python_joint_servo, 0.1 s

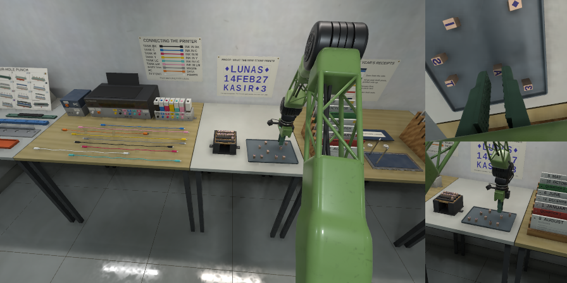R joints 8 51 94 0 35 -99, 921 -120 46, 0 0 -100, 100 1 0, 17. Torso joints 643. Base. Camera 25 200 794, 76 6 -64, 7 -100 0
arm.servo_j([0.139, 0.897, 1.633, 0.004, 0.617, -1.722])
arm.gripper.move(0.017)
torso.move(0.643)
base.move(0.000, 0.000, 0.000)

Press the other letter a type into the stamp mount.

arm.servo_j([0.146, 0.904, 1.632, -0.002, 0.608, -1.724])
